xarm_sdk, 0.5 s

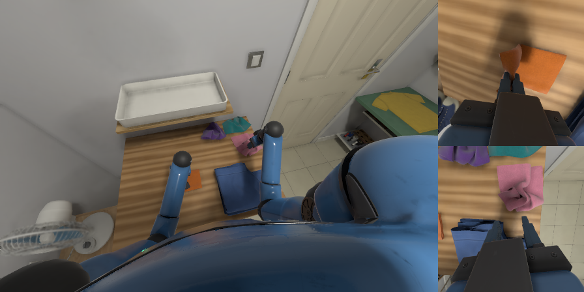R 486 -321 933, 33 5 -94, 17 -99 1, 47. L 433 117 857, 9 27 -96, 0 -96 -28, 9. Base. Camera 98 -18 1609, 53 -14 -84, -26 -97 0
right.set_servo_cartesian([485.9, -320.7, 933.3, 179.6, -19.8, 10.0])
right.set_gripper_position(421)
left.set_servo_cartesian([432.8, 117.1, 856.8, -164.0, -5.2, -1.6])
left.set_gripper_position(79)
base.move(0.0, 0.0, 0.0)

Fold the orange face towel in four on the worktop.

right.set_servo_cartesian([486.1, -320.7, 933.2, 179.7, -19.8, 10.0])
left.set_servo_cartesian([432.1, 88.1, 847.9, -154.4, -5.6, -2.4])
left.set_gripper_position(45)
base.move(0.1, -0.2, 0.0)
